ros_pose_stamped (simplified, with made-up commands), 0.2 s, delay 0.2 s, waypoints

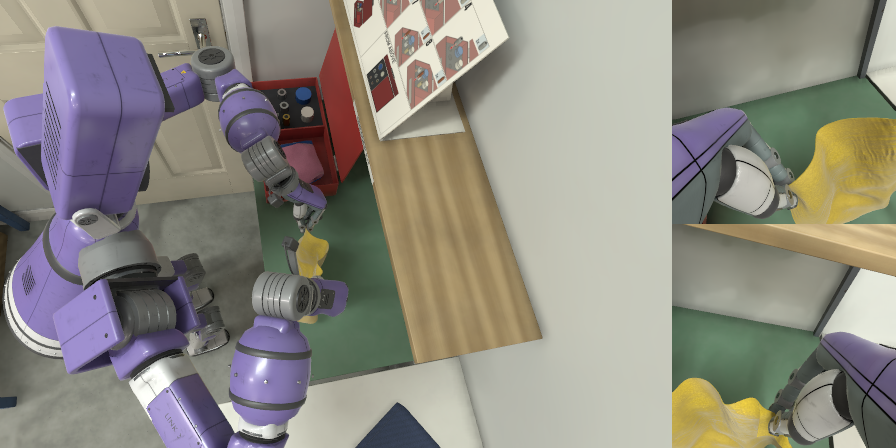R 381 -254 295, -5 34 -94, 82 -52 -23, 0, tips 16 41 125, 21 54 126, 3 50 127, -13 47 121. L 422 -105 225, -26 -34 -90, -96 18 21, 0, tips 15 -44 124, 22 -51 126, 6 -48 125, -13 -47 121. Base. Camera 259 -389 1113, 24 28 -93, 89 -43 11
right_pose: {position: {x: 0.3808, y: -0.2537, z: 0.2953}, orientation: {x: -0.871, y: -0.460, z: -0.059, w: 0.163}}
right_gripper: {position: 0.0000}
right_thumb: {thumb_x: 0.0155, thumb_y: 0.0412, thumb_z: 0.1248}
right_index: {index_x: 0.0210, index_y: 0.0535, index_z: 0.1264}
right_middle: {middle_x: 0.0032, middle_y: 0.0496, middle_z: 0.1268}
right_ring: {ring_x: -0.0126, ring_y: 0.0469, ring_z: 0.1212}
left_pose: {position: {x: 0.4223, y: -0.1048, z: 0.2248}, orientation: {x: 0.638, y: -0.739, z: 0.043, w: 0.215}}
left_gripper: {position: 0.0000}
left_thumb: {thumb_x: 0.0147, thumb_y: -0.0438, thumb_z: 0.1243}
left_index: {index_x: 0.0215, index_y: -0.0507, index_z: 0.1258}
left_middle: {middle_x: 0.0055, middle_y: -0.0478, middle_z: 0.1245}
left_ring: {ring_x: -0.0128, ring_y: -0.0471, ring_z: 0.1212}
base: {forward: 0.0000, left: 0.0000, turn_left: 0.000}

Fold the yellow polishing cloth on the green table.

right_pose: {position: {x: 0.3719, y: -0.2488, z: 0.2831}, orientation: {x: -0.812, y: -0.552, z: -0.023, w: 0.186}}
right_gripper: {position: 0.0001}
right_thumb: {thumb_x: 0.0208, thumb_y: 0.0821, thumb_z: 0.1008}
right_index: {index_x: 0.0189, index_y: 0.0263, index_z: 0.1130}
right_middle: {middle_x: 0.0058, middle_y: 0.0347, middle_z: 0.1176}
right_ring: {ring_x: -0.0126, ring_y: 0.0468, ring_z: 0.1211}
left_pose: {position: {x: 0.4176, y: -0.0876, z: 0.2366}, orientation: {x: 0.578, y: -0.792, z: -0.028, w: 0.196}}
left_thumb: {thumb_x: 0.0212, thumb_y: -0.0824, thumb_z: 0.1008}
left_index: {index_x: 0.0184, index_y: -0.0245, index_z: 0.1127}
left_middle: {middle_x: 0.0049, middle_y: -0.0371, middle_z: 0.1185}
left_ring: {ring_x: -0.0128, ring_y: -0.0480, ring_z: 0.1211}
base: {forward: 0.0000, left: -0.0002, turn_left: 0.000}
